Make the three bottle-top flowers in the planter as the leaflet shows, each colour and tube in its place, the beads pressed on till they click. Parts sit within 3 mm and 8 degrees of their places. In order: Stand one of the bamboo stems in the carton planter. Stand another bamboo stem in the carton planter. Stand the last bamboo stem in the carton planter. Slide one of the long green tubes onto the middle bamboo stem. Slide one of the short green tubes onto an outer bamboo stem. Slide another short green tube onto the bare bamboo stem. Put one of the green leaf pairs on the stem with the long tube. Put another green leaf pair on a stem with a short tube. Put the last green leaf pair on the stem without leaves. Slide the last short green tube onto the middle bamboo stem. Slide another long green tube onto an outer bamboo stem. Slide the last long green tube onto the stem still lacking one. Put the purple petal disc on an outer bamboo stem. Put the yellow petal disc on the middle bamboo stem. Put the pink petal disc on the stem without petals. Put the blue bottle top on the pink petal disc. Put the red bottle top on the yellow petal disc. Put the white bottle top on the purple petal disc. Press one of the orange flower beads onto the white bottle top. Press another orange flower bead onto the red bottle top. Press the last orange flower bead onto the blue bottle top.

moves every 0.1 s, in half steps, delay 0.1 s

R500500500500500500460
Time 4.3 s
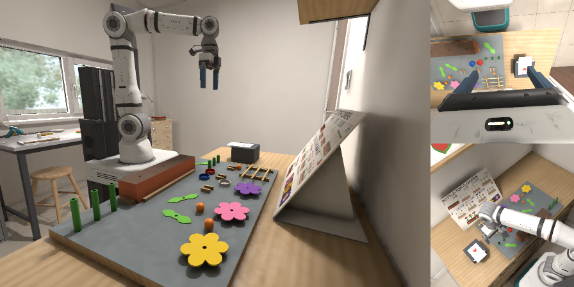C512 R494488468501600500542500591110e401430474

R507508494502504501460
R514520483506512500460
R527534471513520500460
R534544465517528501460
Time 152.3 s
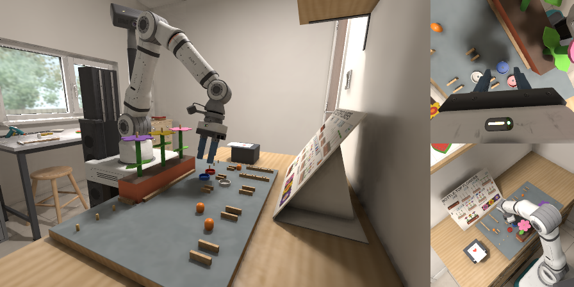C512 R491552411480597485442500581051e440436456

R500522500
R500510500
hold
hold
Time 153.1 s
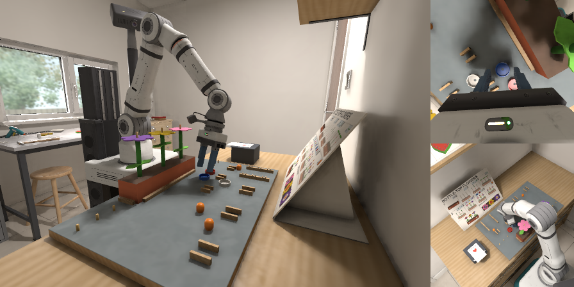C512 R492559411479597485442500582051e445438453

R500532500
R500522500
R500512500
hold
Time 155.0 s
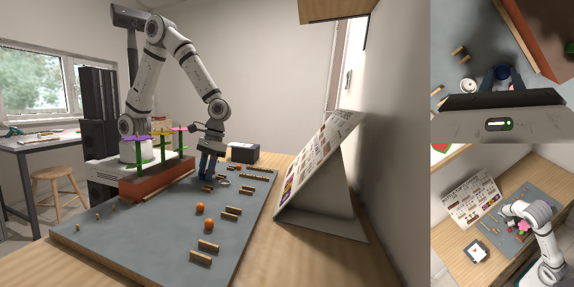C512 R492565411479597485442500582036e449440451

R500446500
R498416501
R496400501
R493390504
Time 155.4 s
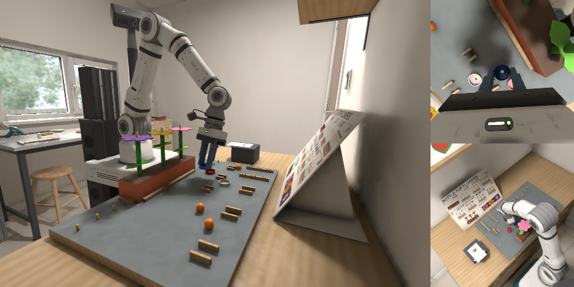C512 R491553411480597485442501582036e443437454

R490388507
R484390511
R477394515
R463402523
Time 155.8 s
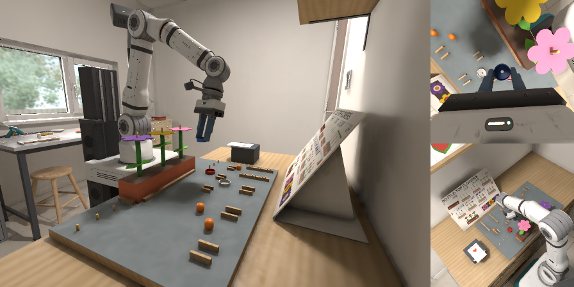C512 R489529413480597485442501582036e430432462

R448416534
R432446545
R425478549
R437504540
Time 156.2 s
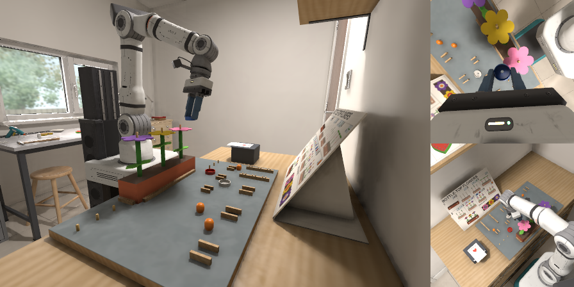C512 R477515421480597485442501582036e414429471

R454516528
R477518515
R493514506
R500508500
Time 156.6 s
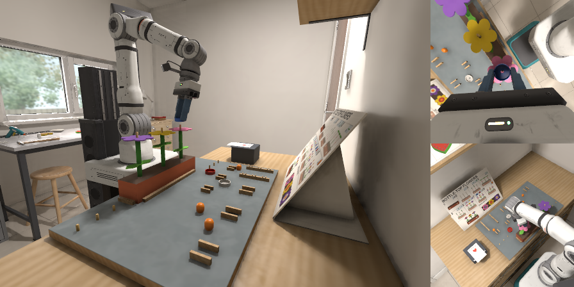C512 R469517426479597485442500582036e404429476

hold
hold
hold
hold
R500504500
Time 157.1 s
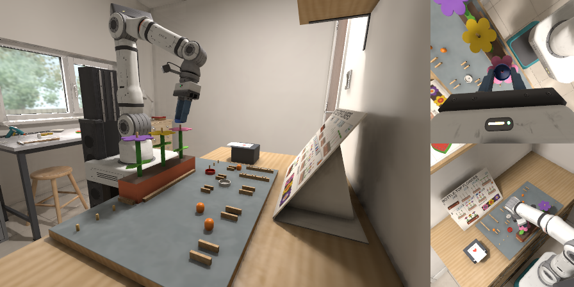C512 R469518426479597485442500582036e405429476

R500508500
R500510500
R500508500
R501508502
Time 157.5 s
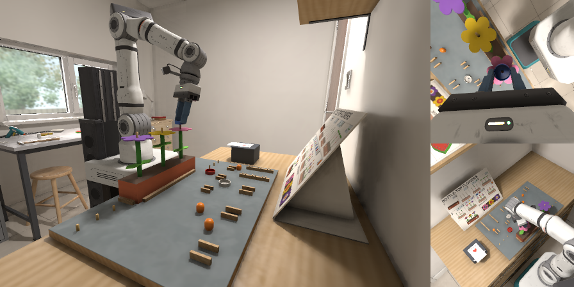C512 R469520426479597485442500582036e405429476

R501508502
R500508500
R500508500
R500508500
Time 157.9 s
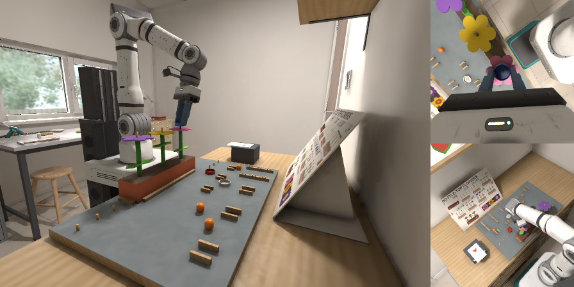C512 R469521426479597485442500582036e406429475

R500510500
R500510500
R500508500
R501504502
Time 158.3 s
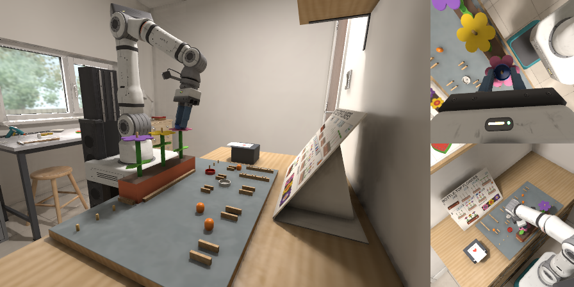C512 R469524426479597485442500582036e407429475

hold
R500500500
hold
hold
R500500500500500500513
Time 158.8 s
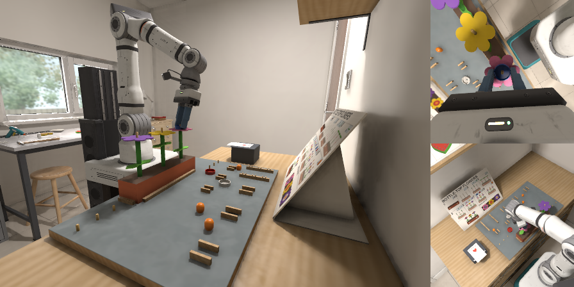C512 R469524426479597485442500582036e407429475

hold
hold
hold
R502496499
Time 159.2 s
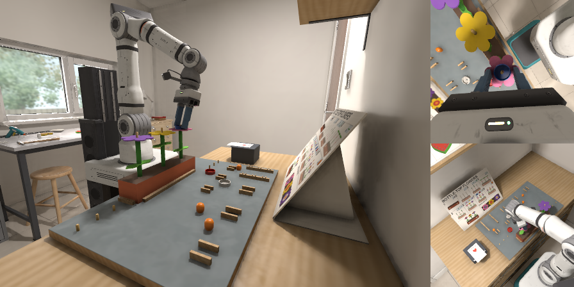C512 R469524426479597485442500582049e407429475

R504478501
R513458500
R541446498501496498500
R573452493503490497500
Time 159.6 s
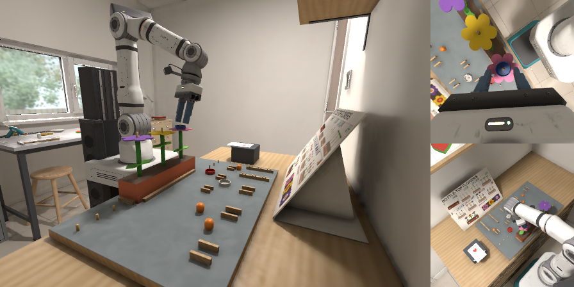C512 R471518426480597485442500581049e406429475

R595484491503486497500
R595522491505484494500
R576562494507484494500
R551592495506484492500
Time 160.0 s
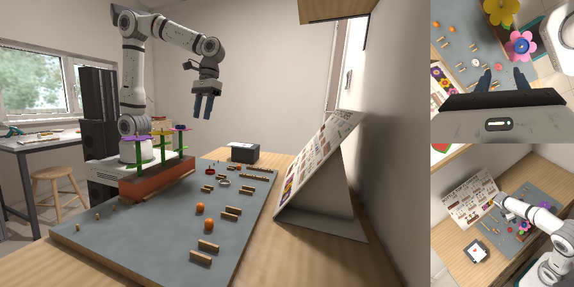C512 R489517424484598486434500575049e417430470

R530608497504484493500
R519612501503486495500
R511610501503488495500
R506602500503490495500
